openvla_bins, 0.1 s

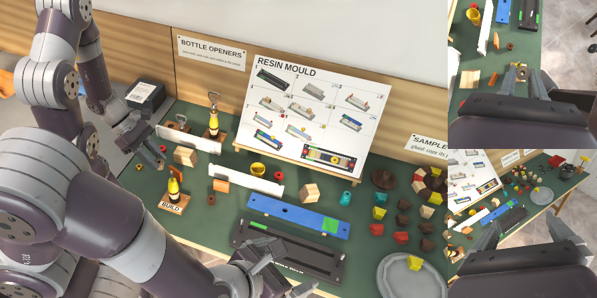R 118 211 657, 67 4 75, 60 56 -57, 94. L -190 34 1024, 58 73 37, -42 65 -63, 28. Base. Camera 961, 2 -68 -73

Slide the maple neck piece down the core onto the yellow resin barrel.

128 128 128 128 128 128 255 135 130 127 128 128 128 0 128 128 128
